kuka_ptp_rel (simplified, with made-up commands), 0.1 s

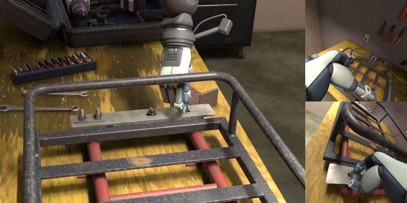R joints 136 12 5 103 -17 -13 -32, 522 -132 979, -17 11 -98, 81 59 -8, 0, tips 12 31 91, 15 47 92, 5 37 56, -8 35 50. L joints 158 49 66 103 57 -16 31, 517 160 1351, 33 -78 -53, -86 -48 17, 81, tips 13 10 103, 18 -89 104, 3 -89 105, -11 -90 102. Torso joints 756. Camera 1046 505 1470, -50 -71 -50, -83 56 2

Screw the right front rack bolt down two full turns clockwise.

R: PTP_REL {A1 0.24, A2 -0.22, A3 -0.01, A4 0.45, A5 0.29, A6 0.74, A7 0.21}
R: GRIP(0.4)
R: SET_thumb({thumb_x 0.6, thumb_y 1.0, thumb_z -1.0})
R: SET_middle({middle_x 0.0, middle_y -0.1, middle_z -0.9})
